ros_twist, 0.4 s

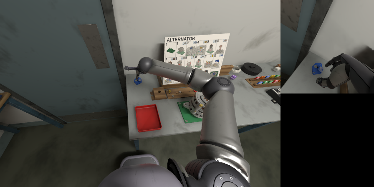R 606 -37 142, 6 25 -97, 98 -22 0, 24, tips 13 14 105, 13 65 106, 5 36 62, -9 33 55. Base. Head -6 54. Camera 124 -9 613, 58 -6 -81, -10 -100 0

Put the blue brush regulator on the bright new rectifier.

twist: {linear: {x: 0.133, y: -0.029, z: -0.135}, angular: {x: 0.12, y: -0.02, z: -0.01}}
gripper: {position: 0.024}
thumb: {thumb_x: 0.000, thumb_y: 0.000, thumb_z: 0.000}
index: {index_x: 0.000, index_y: 0.000, index_z: 0.000}
middle: {middle_x: 0.000, middle_y: 0.000, middle_z: 0.000}
ring: {ring_x: 0.000, ring_y: 0.000, ring_z: 0.000}
cmd_vel: {linear: {x: 0.000, y: 0.000}, angular: {z: 0.000}}
head: {pan: 0.00, tilt: 0.00}
